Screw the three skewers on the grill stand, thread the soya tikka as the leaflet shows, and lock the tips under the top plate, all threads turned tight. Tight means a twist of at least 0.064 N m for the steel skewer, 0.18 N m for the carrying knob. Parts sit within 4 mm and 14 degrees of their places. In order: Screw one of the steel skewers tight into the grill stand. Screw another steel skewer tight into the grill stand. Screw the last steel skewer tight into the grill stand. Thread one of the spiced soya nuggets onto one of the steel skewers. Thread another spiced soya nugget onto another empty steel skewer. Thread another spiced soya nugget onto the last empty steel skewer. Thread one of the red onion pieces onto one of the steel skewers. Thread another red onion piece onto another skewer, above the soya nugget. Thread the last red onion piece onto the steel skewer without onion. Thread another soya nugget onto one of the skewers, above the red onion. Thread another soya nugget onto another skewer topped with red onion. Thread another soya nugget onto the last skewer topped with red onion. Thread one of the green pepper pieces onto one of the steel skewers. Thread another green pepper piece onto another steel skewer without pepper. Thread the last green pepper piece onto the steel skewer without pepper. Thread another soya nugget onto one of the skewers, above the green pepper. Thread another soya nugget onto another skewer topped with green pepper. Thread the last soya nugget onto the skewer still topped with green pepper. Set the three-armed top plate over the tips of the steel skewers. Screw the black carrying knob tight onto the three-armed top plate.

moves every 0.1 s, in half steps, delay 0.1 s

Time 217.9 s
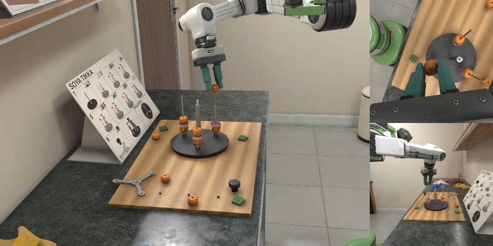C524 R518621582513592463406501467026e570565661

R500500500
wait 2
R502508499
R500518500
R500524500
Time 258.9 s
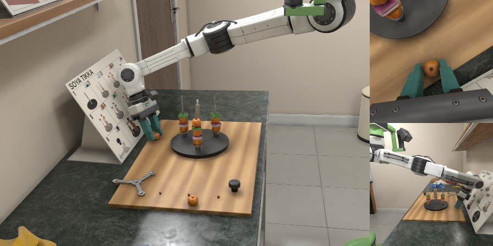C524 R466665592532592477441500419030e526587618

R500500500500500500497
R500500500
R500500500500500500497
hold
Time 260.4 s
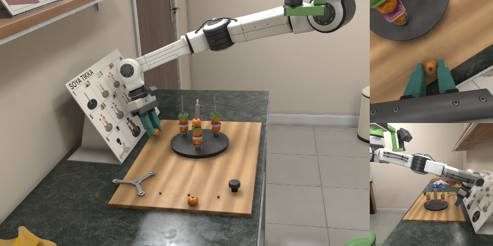C524 R467656592533592477442500418026e527580623

R558388486500478500500
R573392481500472500500
R578394479499468498500
R572406479499470498500
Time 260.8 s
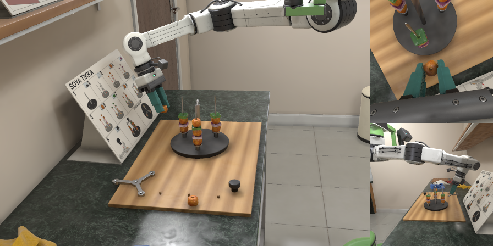C524 R477636589535592482454500411026e532570633

R560424483499476498500
R543454489499482498500
R525488493499490498500
R512506497499494498500
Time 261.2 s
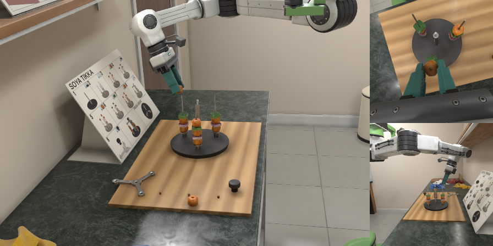C524 R490620585538592489472500404026e537561639

R504508500
hold
R500500500
hold
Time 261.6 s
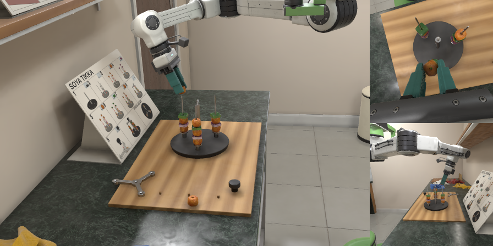C524 R491621585538592489473500404026e537562639

R500500500
R499508498
R499518498
R500526500
R500532500
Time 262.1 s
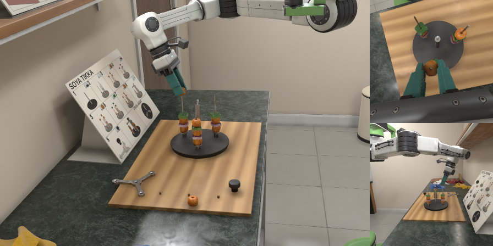C524 R491623585538592489473500404026e536563638

R499548498e496520495
R499564498
R502562499
R502548499500500500513
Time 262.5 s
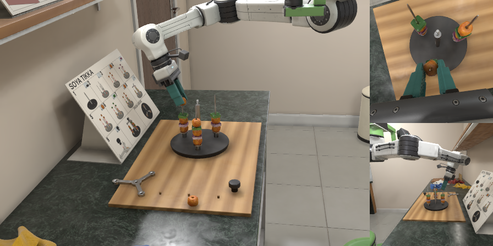C524 R491635585539592489473500404026e536569638

R500526500
hold
hold
hold
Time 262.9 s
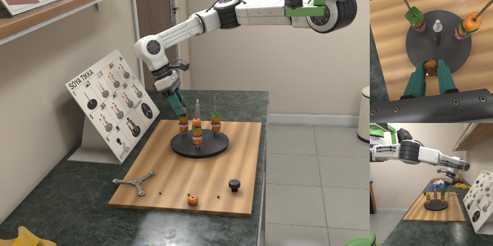C524 R491640585539592489473500404028e536571637

hold
hold
hold
R500484500
R500462500
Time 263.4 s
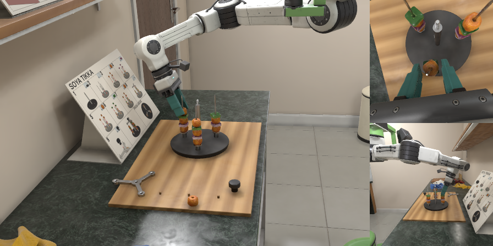C524 R491639585539592489473500404039e536570637

R501430497
R501408493500502500500
R501410475500504500500
R502432453500508500500
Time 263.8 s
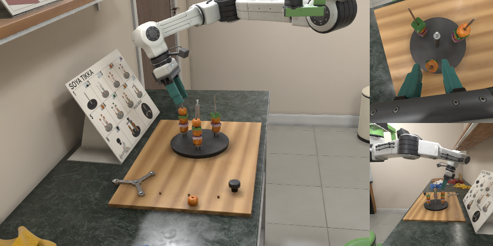C524 R491624584538592489472500404039e536562638

R504470423500512500500
R507506402500516500500
R507532388500518500500
R507544384500518500500
